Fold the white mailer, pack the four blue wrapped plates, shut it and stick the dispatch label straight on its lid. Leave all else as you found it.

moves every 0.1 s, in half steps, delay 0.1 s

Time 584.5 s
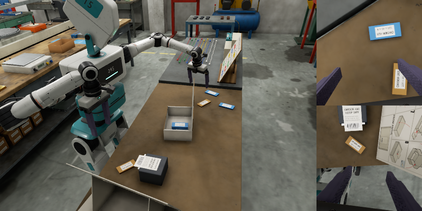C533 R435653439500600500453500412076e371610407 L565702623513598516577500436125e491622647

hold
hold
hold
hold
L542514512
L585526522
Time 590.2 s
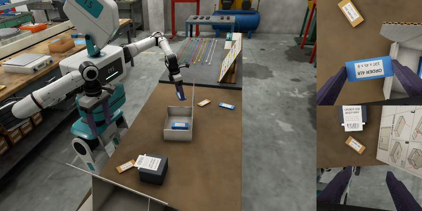C533 R435653439499600500453500412076e371610407 L528697571520598504517501401099e498619640

L487508403499520498500e556478420
L487508403499520498500e550482414
L487506403498520501500e543486412
L486506401498520501500
L486506404499520498500
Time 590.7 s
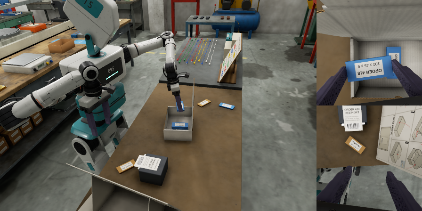C533 R435653439499600500453500412076e371610407 L525700543520598500498501400099e512615616

L487506421499516498500
L492504441497512500500
L497502469
L499498490
L500498500500502500500
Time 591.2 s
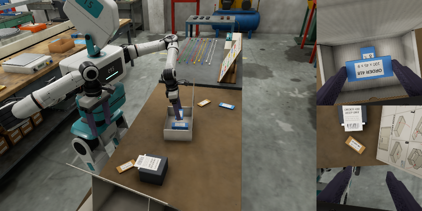C533 R435653439499600500453500412076e371610407 L523701530520598498489500401099e516615604

L500498500
hold
L500500500
L501522502
L500548503500498500500
L500564503e504524486
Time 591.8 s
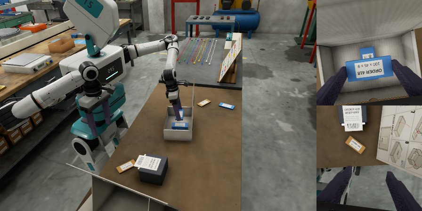C533 R435653439499600500453500412076e371610407 L523705530520598498488500401099e516618603

L500564503
L500548503499498498500
L498532501
L499518498
L502510499500500500520
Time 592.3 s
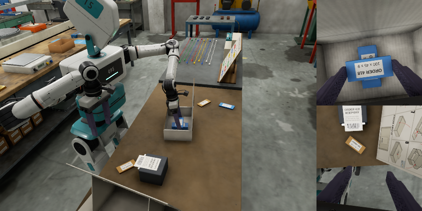C533 R435653439499600500453500412076e371610407 L523719530521598498490500401099e517623600

hold
hold
hold
hold
hold
L500456503
